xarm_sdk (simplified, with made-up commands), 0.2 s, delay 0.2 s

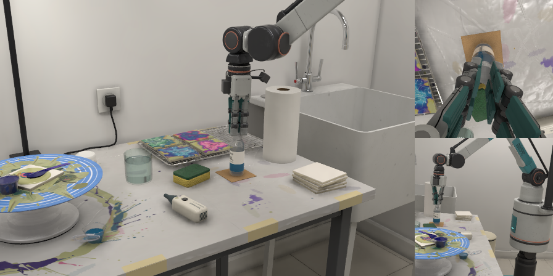R 678 173 147, 0 0 -100, -93 37 0, 14. Camera -336 911 534, 80 -50 -32, -53 -85 0
arm.set_servo_cartesian([678.3, 172.9, 147.4, 180.0, -0.1, -112.0])
arm.set_gripper_position(100)

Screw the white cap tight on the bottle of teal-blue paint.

arm.set_servo_cartesian([679.4, 172.9, 134.2, 179.6, -0.1, -112.0])
arm.set_gripper_position(98)
